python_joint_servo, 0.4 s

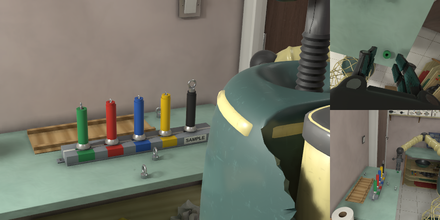R joints 119 62 55 123 96 75 56, 606 -301 62, 0 1 -100, 1 -100 -1, 52. Torso joints 552. Base. Camera -542 507 709, 85 -37 -38, -39 -92 2
arm.servo_j([2.070, 1.086, 0.962, 2.150, 1.676, 1.310, 0.975])
arm.gripper.move(0.052)
torso.move(0.552)
base.move(0.000, 0.000, 0.000)

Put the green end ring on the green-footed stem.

arm.servo_j([2.048, 1.099, 0.969, 2.150, 1.653, 1.312, 0.971])
torso.move(0.554)
base.move(0.000, 0.000, -0.001)
